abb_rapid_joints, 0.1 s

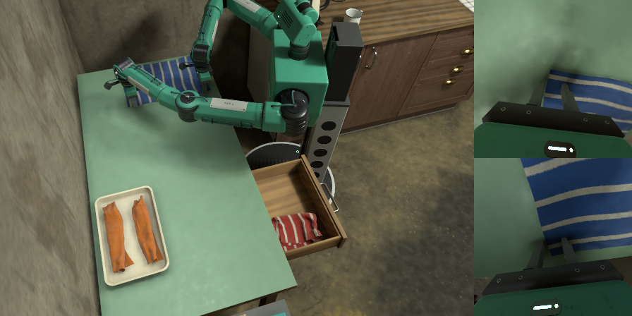R joints 98 42 -104 125 89 -81 63, 453 -152 819, 1 -2 -100, 34 -94 3, 36. L joints 87 -6 -87 33 87 -88 59, 768 -41 818, 0 -3 -100, 34 -94 3, 34. Torso joints 498. Base. Camera 278 1251 2139, 0 -60 -80, -100 -3 2
T_ROB_R: MoveAbsJ [98.0,42.0,-104.1,125.0,89.1,-80.8,62.6], vmax, fine, tool0;
T_ROB_R: g_MoveTo 35.7;
T_ROB_L: MoveAbsJ [86.7,-6.4,-87.0,33.0,86.7,-87.8,59.3], vmax, fine, tool0;
T_ROB_L: g_MoveTo 34.3;
Set_torso [498.4];
Set_base [0.0,0.0,0.0];

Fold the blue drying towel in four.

T_ROB_R: MoveAbsJ [97.4,41.9,-104.4,124.9,88.2,-80.4,62.7], vmax, fine, tool0;
T_ROB_L: MoveAbsJ [86.2,-6.6,-87.0,32.8,86.4,-87.4,59.1], vmax, fine, tool0;
T_ROB_L: g_MoveTo 34.8;
